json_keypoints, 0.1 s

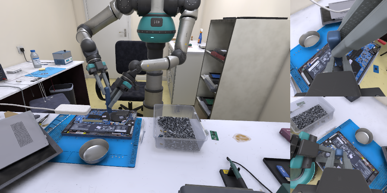R 387 -221 177, 41 41 -82, 70 -71 -1, 19. L 388 -215 107, 51 -52 -69, -71 -71 0, 19. Camera 992 -1 472, -89 -6 -46, -7 100 1
{"right": {"points": [338.6, -270.3, 274.5, 373.6, -207.2, 176.7, 401.2, -234.9, 176.5]}, "left": {"points": [326.9, -152.8, 189.5, 374.2, -228.5, 107.0, 401.9, -200.9, 106.8]}}

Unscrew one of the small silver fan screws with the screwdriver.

{"right": {"points": [338.9, -270.0, 270.4, 379.4, -213.7, 171.9, 394.5, -228.8, 171.8]}, "left": {"points": [326.9, -153.5, 185.9, 380.6, -221.6, 102.3, 394.7, -207.5, 102.3]}}
